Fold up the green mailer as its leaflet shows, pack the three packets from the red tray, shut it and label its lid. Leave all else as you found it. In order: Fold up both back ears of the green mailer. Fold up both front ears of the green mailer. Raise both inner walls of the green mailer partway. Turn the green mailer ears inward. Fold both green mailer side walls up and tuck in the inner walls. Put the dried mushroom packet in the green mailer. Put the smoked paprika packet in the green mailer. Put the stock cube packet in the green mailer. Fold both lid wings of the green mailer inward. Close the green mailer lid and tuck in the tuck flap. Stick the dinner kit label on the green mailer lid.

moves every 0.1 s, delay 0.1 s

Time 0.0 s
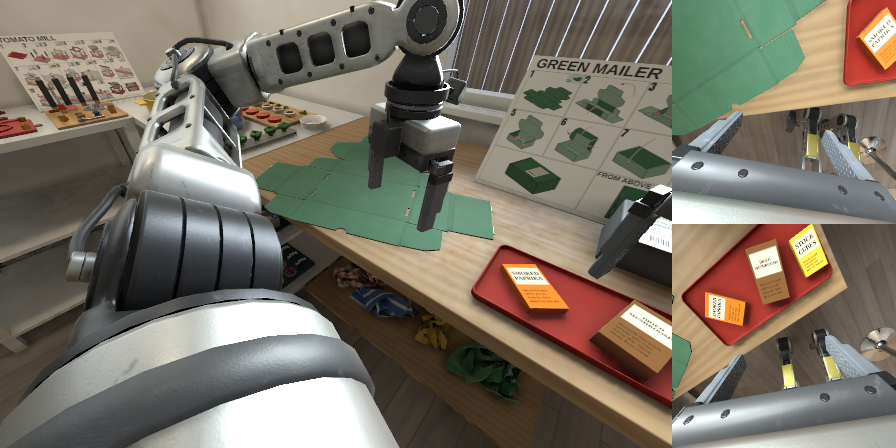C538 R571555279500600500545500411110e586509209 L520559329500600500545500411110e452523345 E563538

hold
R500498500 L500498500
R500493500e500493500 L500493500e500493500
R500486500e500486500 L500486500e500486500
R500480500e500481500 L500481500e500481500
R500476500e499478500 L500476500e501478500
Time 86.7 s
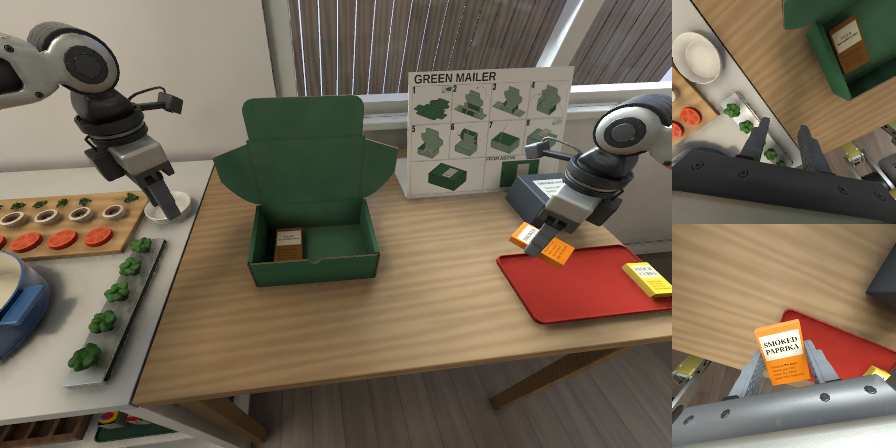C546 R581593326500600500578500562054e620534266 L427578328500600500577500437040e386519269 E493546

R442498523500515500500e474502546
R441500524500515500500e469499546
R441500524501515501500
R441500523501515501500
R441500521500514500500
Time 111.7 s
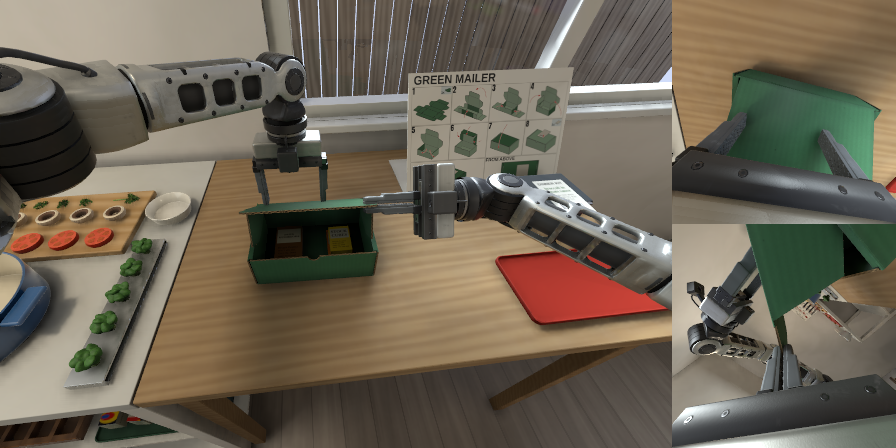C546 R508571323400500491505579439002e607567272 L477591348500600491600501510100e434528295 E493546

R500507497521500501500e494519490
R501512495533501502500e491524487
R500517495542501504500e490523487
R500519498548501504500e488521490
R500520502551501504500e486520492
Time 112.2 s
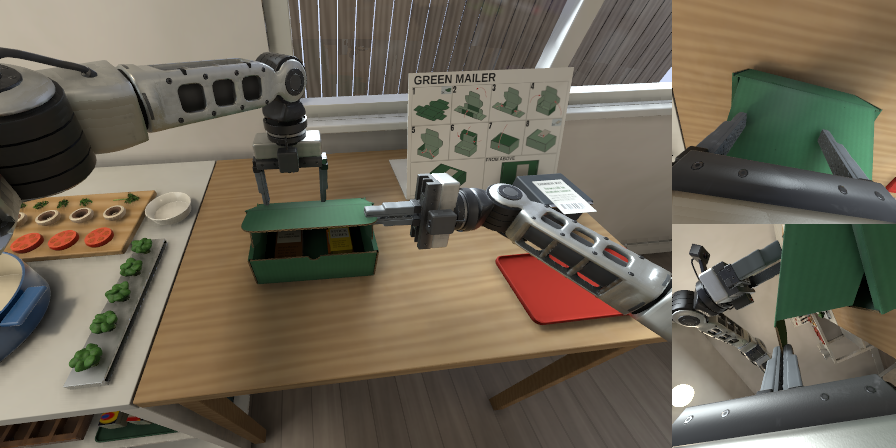C546 R509577321400499491501599489002e603578265 L477591348501600492599500510100e434528295 E493546

R499519506551501504500e484519495
R499518509549501504500e482518498
R498515511545501504500e483515500
R498511510536501503500
R499504504513502501500
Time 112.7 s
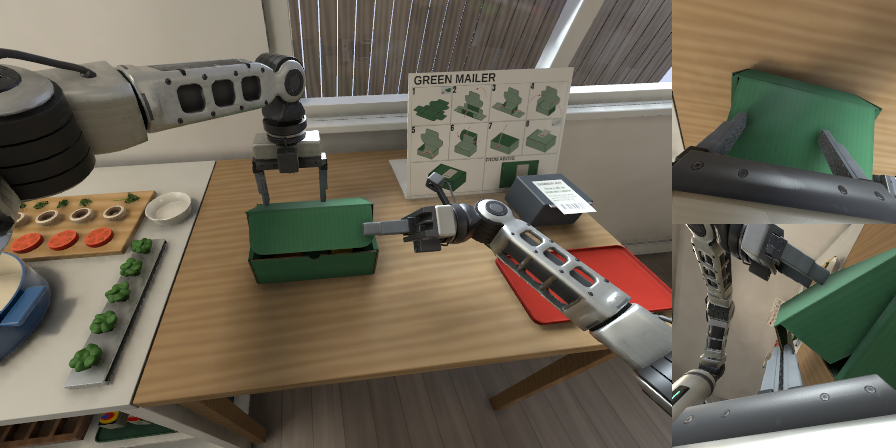C546 R509586324400499490493576565002e595585264 L477591348501600492599500510100e433528295 E493546

R500497498488501498524
R501490493470501497500
R503485492462501497500
R510484494463501497500
R517486498468500497500
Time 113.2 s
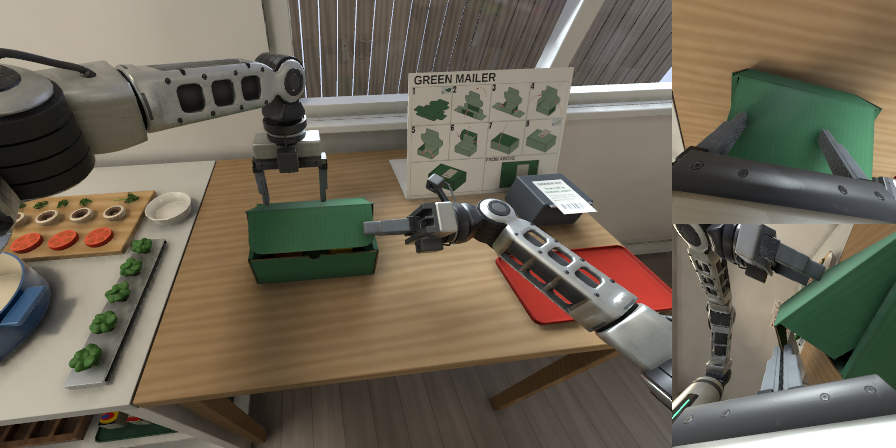C546 R509582322400500491497593538002e601581263 L477591348501600491599500510100e434528295 E493546

R520488500476500498500e517482499
R518487500488501497500
R509479497507503485500
R498473493522505472474
R482482490519506468500
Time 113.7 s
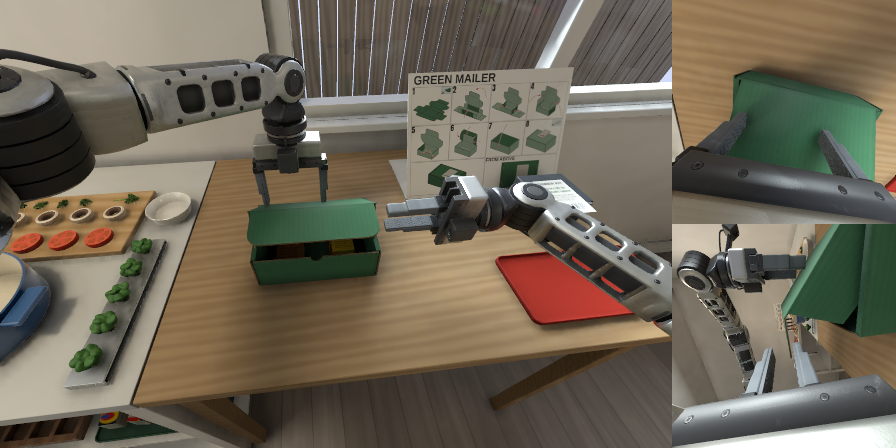C546 R517573321402517495515597520026e612566264 L477591348501600491599500510100e433528295 E493546

R468494489509508470500
R461503492503508474500
R458509496502508477500
R461513499502507483500
R468514499503505489500
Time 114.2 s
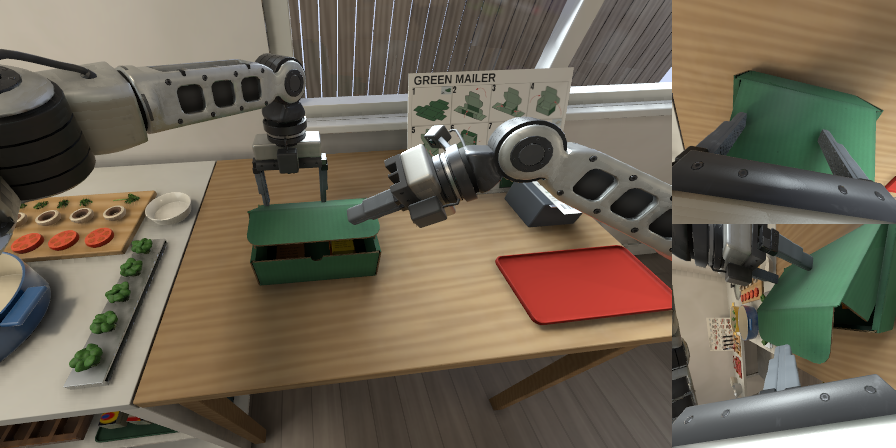C546 R498572316423562512563573529000e602559284 L477591348501600491599500510100e433528295 E493546

R480519501507502495500
R492524503513501500500 L500502501500501500500
R499524506517500502500
R500521510518500501500 L500502501
R500517513519500501500 L500502501
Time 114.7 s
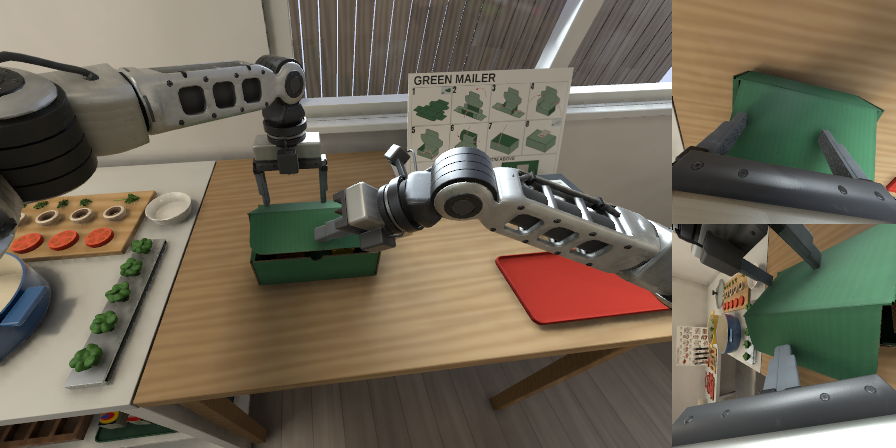C546 R490583318426561528567562541000e599566282 L477591348501600491600500509100e434528295 E493546

R500514515518501501500 L500503500
R500511517517501501500
R500508517517501501500
R500507515516500501500 L500504498
R500507513514500501500 L500505497
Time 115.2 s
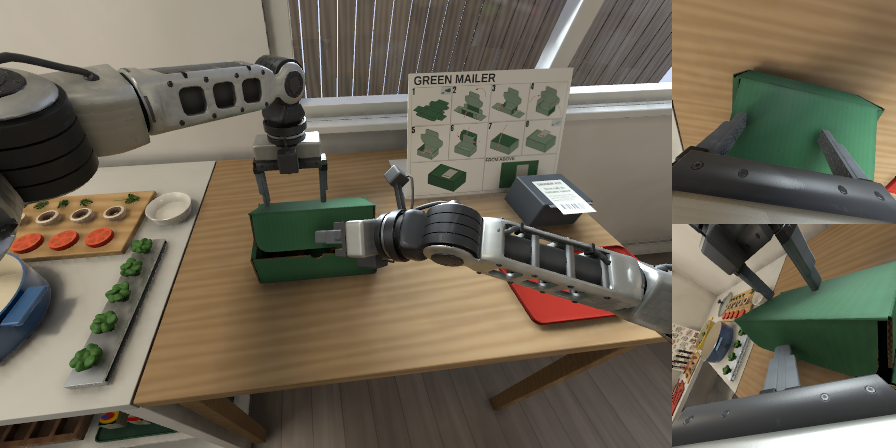C546 R490590324425547546566547559000e600573276 L477592348501600492600499510100e434528295 E493546

R500508509512501501500 L500507496
R500510505509501501500 L500509495
R501511502506501500500 L500510494501501501500
R501510501505501500500 L500510494502501501500
R501508501504501501500 L500509495
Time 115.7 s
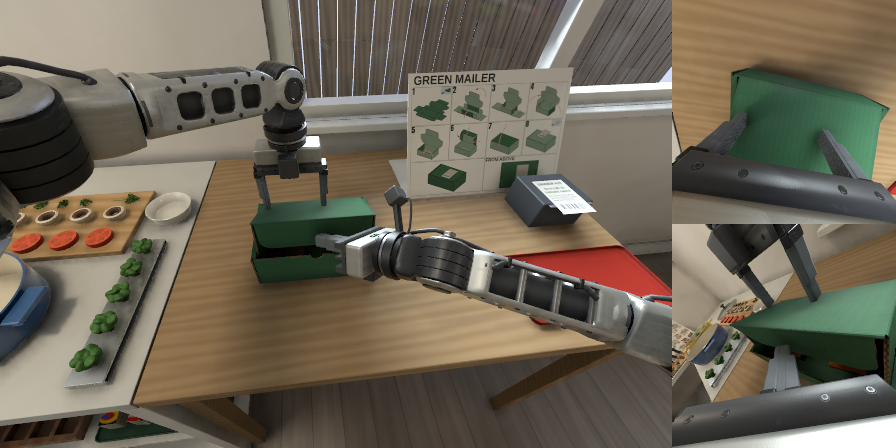C546 R490595325424538553565538566000e599578271 L477593347501600493600500510100e432529295 E493546

R501505501 L500508496500501500500
R502500497 L500507496501501500500
R504494491 L500507496501501501500
R513487486 L500508496501501501500
R523483483 L500508497
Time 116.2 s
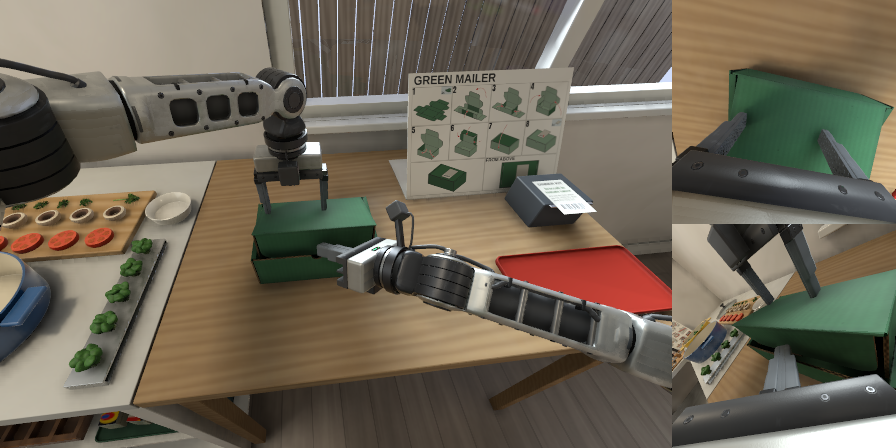C546 R491596321424536554565536567000e602579265 L478595346501600497600500509100e429529295 E493546

R520488486e521482490 L500509497502500501500
R509494494500500500500 L500511497503500501500
L500514498
R499500501 L500514499
L500511499e502501500
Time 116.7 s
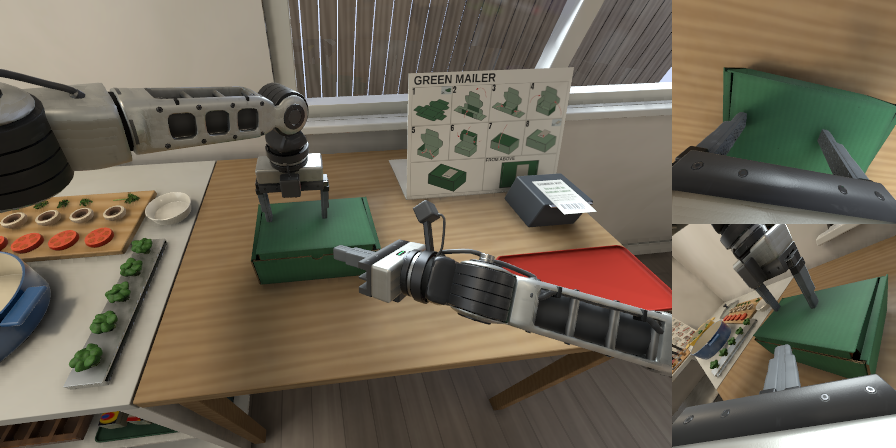C546 R498592317424536554565536567000e607574263 L478600345500600500600500509100e428531295 E493546

L500507499e501500500
hold
hold
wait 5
R501500502
hold
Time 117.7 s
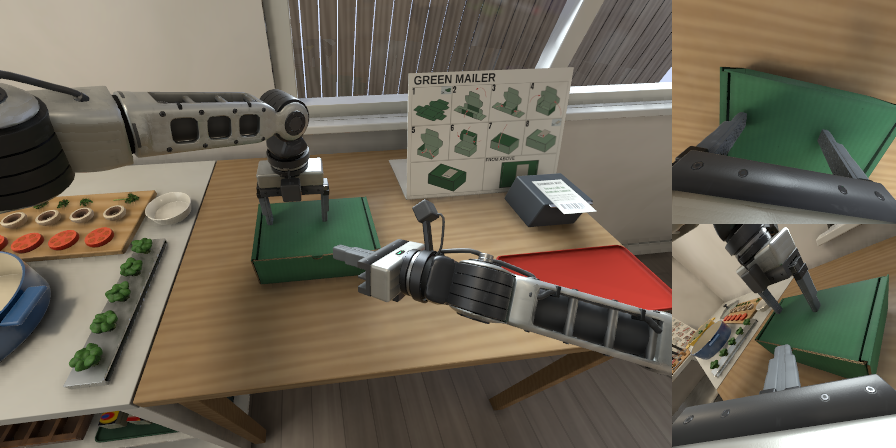C546 R498592317424536554565536567000e607574263 L478601345500600501600500509100e428530295 E493546

hold
R525490504497510508530 L500498499
R550479507494519515500 L501489501499500500460
R559479510494521517500 L512480507500500500460
R557484514495520516500e519482456 L522478515501499500460
